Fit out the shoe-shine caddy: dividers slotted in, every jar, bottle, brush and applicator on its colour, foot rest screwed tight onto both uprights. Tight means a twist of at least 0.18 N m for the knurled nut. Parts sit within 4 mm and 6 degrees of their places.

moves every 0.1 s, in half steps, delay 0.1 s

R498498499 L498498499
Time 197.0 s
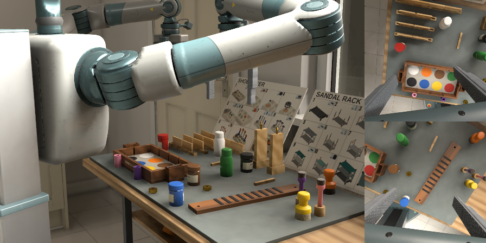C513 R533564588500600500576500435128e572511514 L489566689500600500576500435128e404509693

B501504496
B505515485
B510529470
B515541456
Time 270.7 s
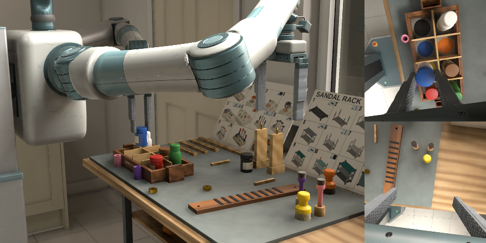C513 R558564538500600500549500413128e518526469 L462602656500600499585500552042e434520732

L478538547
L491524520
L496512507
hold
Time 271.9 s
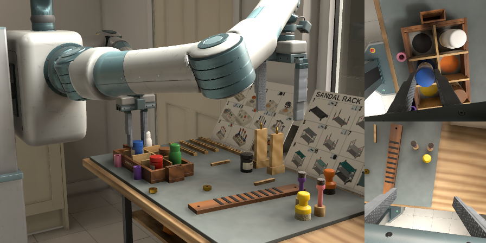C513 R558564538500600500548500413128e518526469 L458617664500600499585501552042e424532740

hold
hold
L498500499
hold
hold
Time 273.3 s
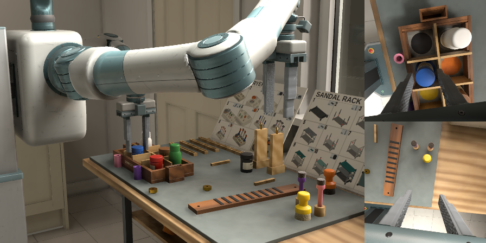C513 R558564538500600500548500412062e518526469 L458621664500600500585500552054e425535740

R491526615 L480444529
R491544640 L462444557
R490552651e567488602 L444442585e372460542
R489558652e564492610 L431442606e336464544
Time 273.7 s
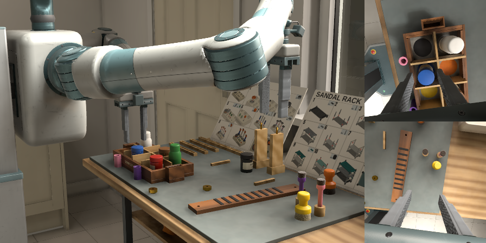C513 R557568556500600500548500413062e527524480 L456612668500600500585500552054e417529743

R488560650e560498617 L423444616e314474539
R489562648e557506625 L421446617
R491564647e552510629 L420448619
R491566647 L420452619502500501500
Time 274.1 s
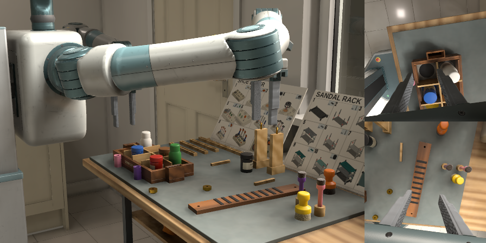C513 R556579582500600499548499412062e538523500 L444602687500600499585500552054e386524750

R494568645 L420454621
R492568645 L420456621
R494570645 L422458621
R494572644 L422460621
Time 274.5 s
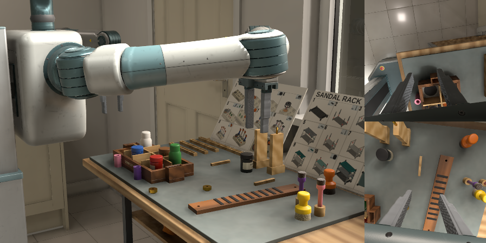C513 R554591608499600499548500413062e545527524 L430594709501600499585500552054e354527748

R493574641 L421462623
R495574635e497534636 L422464621
R494572625e490538630 L423470616
R497566602e487536608 L432480602
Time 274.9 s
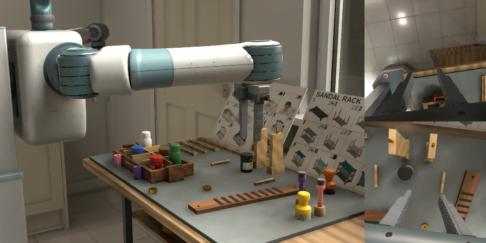C513 R553604633499600499549500413062e547533549 L416587730501600499585500552054e332534741

R498554575 L447492582
R501540542 L466500552
R503520518 L483502526
hold
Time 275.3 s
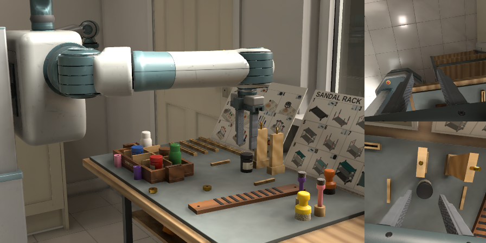C513 R552614649499600499548500413062e545539564 L406586746501600499585500552054e323537736

R501498498
hold
hold
hold
hold
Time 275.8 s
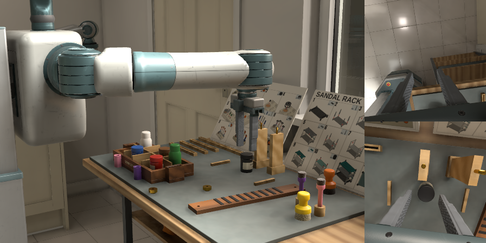C513 R552615650500600500548500413062e545539565 L405586747500600500585500552054e323537736

R502498494 L502496494
L503496492
R502498494
hold
hold
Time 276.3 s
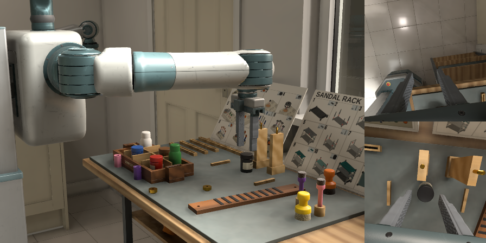C513 R553615649500600500548500413062e545539565 L406586747500600500585500552054e323537736

R499518496
R499536496
R499546496
R499540497
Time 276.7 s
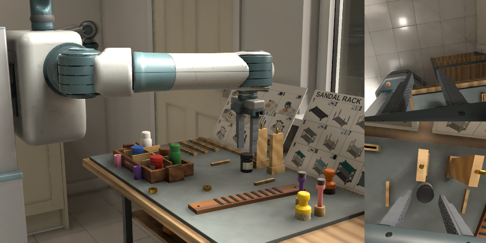C513 R553618649500600500548500413062e545541564 L406586747500600500585500552054e323537736

R499526497
hold
hold
hold
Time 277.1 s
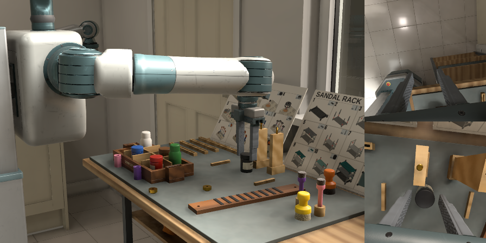C513 R553624649500600500548500413062e544544565 L406586747500600500585500552054e323537736

R499498497500500500475
hold
hold
hold
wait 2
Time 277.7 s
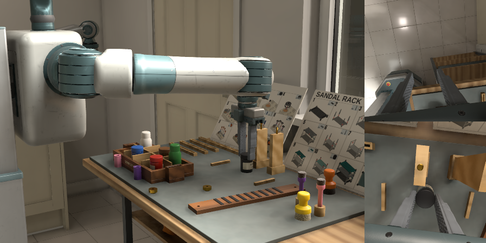C513 R553624649500600500548500413042e544544565 L406586747500600500585500552054e323537736

R498494499
R489474501
R473450506
R438432515
R401426526
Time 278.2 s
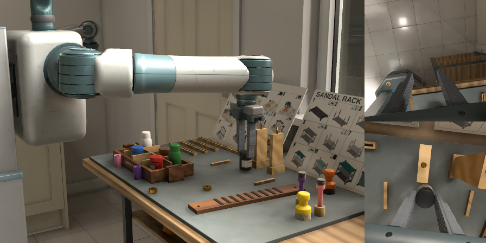C513 R551620649500600500548500413042e544542565 L406586747500600500585500552054e323537736

R370432535 L499498497
R358440539
R352450539
R352458539
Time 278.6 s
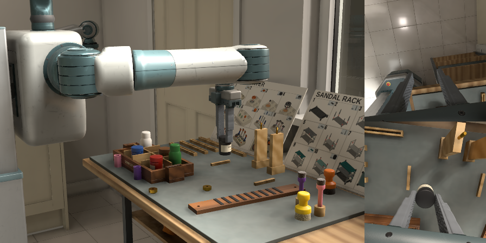C513 R531609655501600500548500413042e543536571 L406586747500600500585500552054e323537736

R350464539
R349468540e463476587
R349472540
R349478540
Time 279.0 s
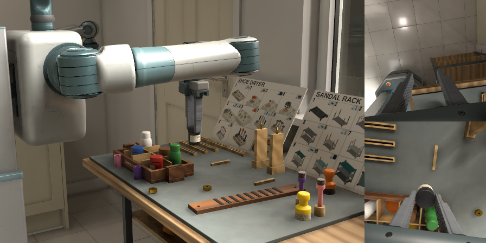C513 R505602663501600500548499412042e538531585 L406586747500600500585500552054e323537737

R348484540
R347488542
R347496542
R349506540
